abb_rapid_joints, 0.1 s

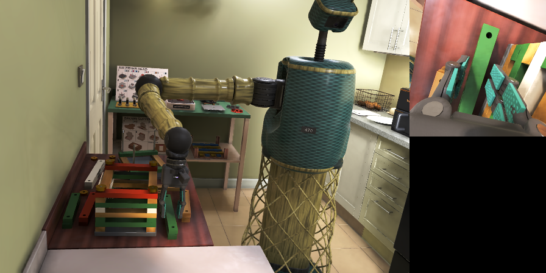R joints 90 67 80 106 82 71 15, 740 -414 51, 18 3 -98, 43 -90 6, 42. Torso joints 679. Base. Camera 1750 -95 626, -93 -21 -29, -25 97 9
MoveAbsJ [90.1,67.0,79.9,105.6,81.6,71.4,14.7], vmax, fine, tool0;
g_MoveTo 42.5;
Set_torso [678.6];
Set_base [0.0,0.0,0.0];

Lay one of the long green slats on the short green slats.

MoveAbsJ [89.7,67.0,79.5,105.6,81.1,70.6,14.9], vmax, fine, tool0;
